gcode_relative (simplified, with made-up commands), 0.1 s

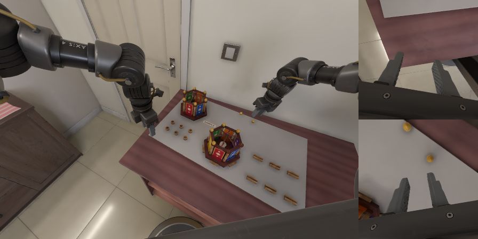R 586 -511 110, 15 2 -99, 9 -100 0, 31. L 495 60 206, 0 0 -100, -87 -50 0, 50. Base. Camera 127 -12 663, 65 -10 -75, -15 -99 0

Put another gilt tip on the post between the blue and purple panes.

T1 G91 G1 X2.2 Y-5.9 Z-10.2
